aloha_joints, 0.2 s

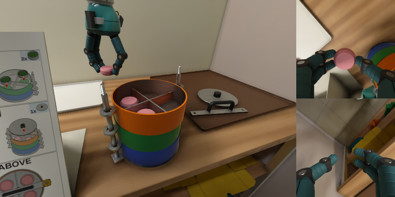R joints 82 77 -75 101 95 -81 -43, 461 -325 144, -1 -1 -100, 9 100 -1, 30, tips 0 -24 145, 12 23 146, -12 23 147. L joints 110 73 -107 106 -80 71 -39, 457 286 163, 3 9 -100, 1 -100 -9, 35, tips 0 26 145, 12 -26 146, -12 -26 146. Torso joints 481. Base. Head 24 30. Camera 191 37 260, 79 36 -50, 41 -91 0
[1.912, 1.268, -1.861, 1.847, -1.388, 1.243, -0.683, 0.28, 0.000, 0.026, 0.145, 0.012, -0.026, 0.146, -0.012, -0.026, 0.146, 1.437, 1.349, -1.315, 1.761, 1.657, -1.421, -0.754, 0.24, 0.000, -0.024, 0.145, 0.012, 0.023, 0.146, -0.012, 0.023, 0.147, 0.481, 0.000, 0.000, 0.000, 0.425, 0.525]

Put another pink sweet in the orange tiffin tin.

[1.980, 1.173, -1.856, 1.880, -1.355, 1.273, -0.478, 0.16, 0.000, 0.017, 0.143, 0.012, -0.020, 0.145, -0.012, -0.020, 0.145, 1.432, 1.344, -1.318, 1.757, 1.656, -1.418, -0.756, 0.24, 0.000, -0.024, 0.146, 0.012, 0.023, 0.147, -0.012, 0.023, 0.147, 0.482, 0.000, 0.000, 0.000, 0.425, 0.525]
